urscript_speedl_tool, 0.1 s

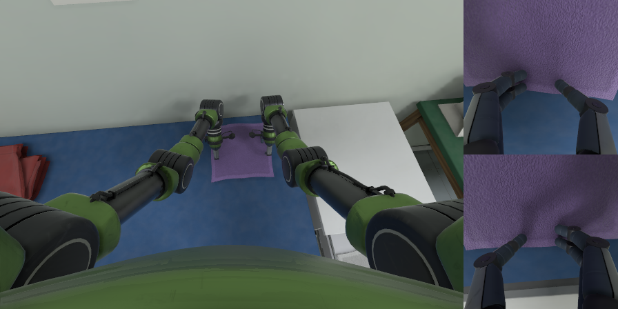R 157 921 446, 0 100 1, -9 -1 100, 44, tips 0 -31 146, 12 30 146, -12 30 146. L -71 921 427, -1 100 2, 9 2 -100, 45, tips 0 32 146, 12 -30 147, -12 -30 147. Base. Head 0 66. Camera 1725, 0 92 40, 100 0 0

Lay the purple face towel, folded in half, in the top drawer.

speedl(in_tool([0.000, 0.002, 0.014, 0.00, 0.00, 0.00]), a=5) # right
rq_move(165) # right
set_thumb([0.000, 0.000, 0.000]) # right
set_index([0.000, 0.000, 0.000]) # right
set_middle([0.000, 0.000, 0.000]) # right
speedl(in_tool([0.002, -0.002, 0.010, 0.00, 0.00, 0.00]), a=5) # left
rq_move(165) # left
set_thumb([0.000, 0.000, 0.000]) # left
set_index([0.000, 0.000, 0.000]) # left
set_middle([0.000, 0.000, 0.000]) # left
set_base([0.000, 0.000, 0.00])
set_head([0.00, 0.00])
